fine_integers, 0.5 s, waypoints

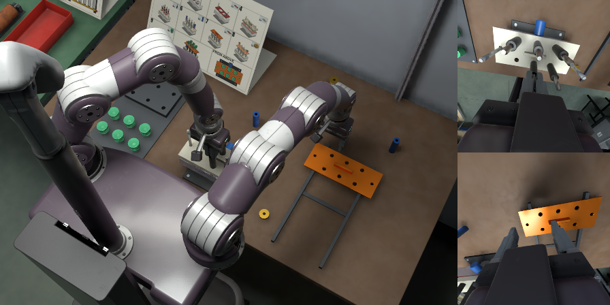R 565 -254 103, 0 0 -100, 1 -100 0, 70. L 326 -5 185, 0 0 -100, 1 -100 0, 9. Base. Camera -250 -457 1573, 38 26 -89, 52 -85 -3
56520,-25390,10318,-31386,-174,77,6964,32569,-457,18458,-31407,-81,77,886,0,0,0

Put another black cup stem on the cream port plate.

56515,-25377,10322,-31387,-174,79,6964,32582,-450,17829,-31448,-78,24,0,-18,16,0
